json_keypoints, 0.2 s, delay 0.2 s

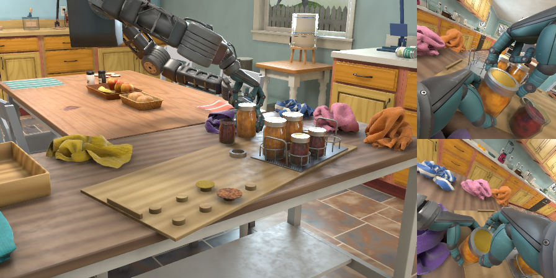R 509 -154 131, 0 1 -100, 98 -21 0, 59, tips 8 10 124, 26 85 125, 5 83 125, -10 43 56. L 510 -147 55, -43 -71 -55, -85 52 0, 66, tips 12 -7 124, 22 -88 125, 5 -90 126, -12 -87 121. Base. Camera -42 -1648 496, 25 92 -30, 97 -26 1
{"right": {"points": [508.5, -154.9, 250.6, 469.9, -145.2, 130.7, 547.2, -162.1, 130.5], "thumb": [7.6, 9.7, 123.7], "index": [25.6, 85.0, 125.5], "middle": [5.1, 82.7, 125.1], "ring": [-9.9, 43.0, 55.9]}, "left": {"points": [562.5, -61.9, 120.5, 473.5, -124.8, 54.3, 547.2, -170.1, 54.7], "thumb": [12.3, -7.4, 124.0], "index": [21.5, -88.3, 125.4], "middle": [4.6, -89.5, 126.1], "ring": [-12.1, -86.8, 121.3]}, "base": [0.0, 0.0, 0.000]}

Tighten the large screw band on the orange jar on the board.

{"right": {"points": [508.0, -153.4, 248.6, 462.8, -142.0, 128.7, 552.7, -164.0, 128.4], "thumb": [7.3, 1.0, 123.5], "index": [26.3, 93.0, 125.4], "middle": [6.7, 93.1, 125.2], "ring": [-9.9, 42.5, 56.7]}, "left": {"points": [560.6, -60.6, 119.4, 467.6, -122.5, 53.0, 553.8, -172.5, 53.6], "thumb": [12.6, 2.1, 123.5], "index": [21.3, -96.7, 125.4], "middle": [4.8, -97.7, 126.1], "ring": [-12.2, -94.8, 121.4]}}
